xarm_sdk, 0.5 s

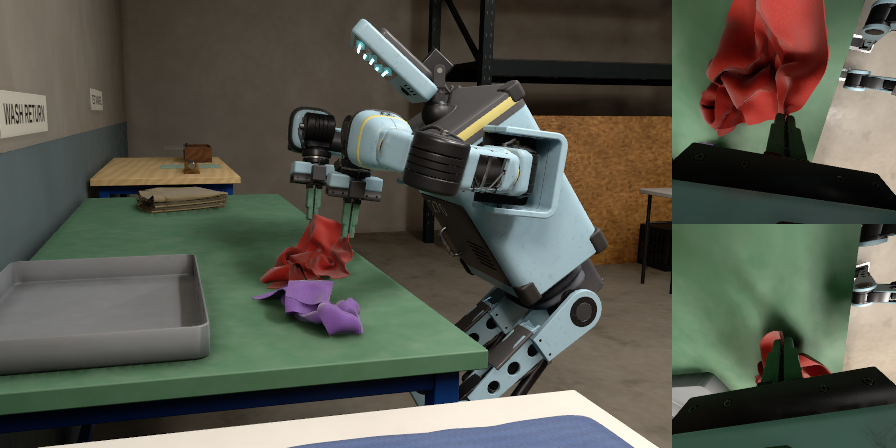R 446 -25 99, 11 20 -97, -99 -1 -12, 3. L 408 160 90, 12 -1 -99, -99 8 -13, 3. Base. Camera 760 1489 339, -24 -96 -17, -97 24 1
right.set_servo_cartesian([446.2, -24.9, 99.2, -173.1, 11.4, -88.1])
right.set_gripper_position(20)
left.set_servo_cartesian([407.8, 160.3, 89.9, -172.8, 0.0, -94.8])
left.set_gripper_position(20)
base.move(0.0, 0.0, 0.0)

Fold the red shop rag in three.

right.set_servo_cartesian([466.6, -45.6, 167.4, -158.3, 6.7, -88.1])
right.set_gripper_position(4)
left.set_servo_cartesian([448.4, 149.8, 163.4, -158.2, 0.5, -92.2])
left.set_gripper_position(21)
base.move(0.0, -0.2, 0.0)
